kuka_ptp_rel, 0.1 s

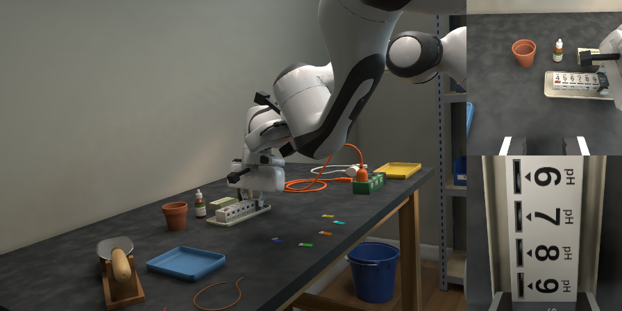R joints -11 42 13 87 8 50 -85, 781 -340 30, 5 26 -97, 98 -21 0, 40. L joints 51 23 -9 99 -79 26 -80, 624 -146 225, 84 -15 -51, -17 -99 2, 27. Camera 151 728 361, 53 -83 -15, -85 -52 -9

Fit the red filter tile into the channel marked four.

R: GRIP(54.9)
